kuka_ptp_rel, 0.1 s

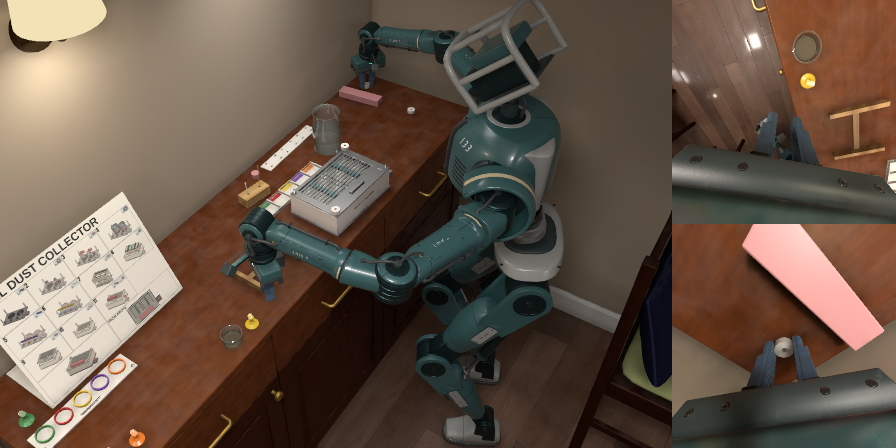R joints 80 67 -91 42 -89 74 30, 462 -673 16, 7 -10 -99, 82 57 0, 23. L joints 92 54 -81 69 87 -101 50, 538 413 154, 0 0 -100, 58 -81 0, 20. Torso joints 375. Base. Camera 169 1394 1359, 15 -70 -70, -99 -17 -4

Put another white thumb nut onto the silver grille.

R: PTP_REL {A1 0.48, A2 0.19, A3 0.03, A4 0.30, A5 -0.26, A6 0.45, A7 0.12}
R: GRIP(0.0)
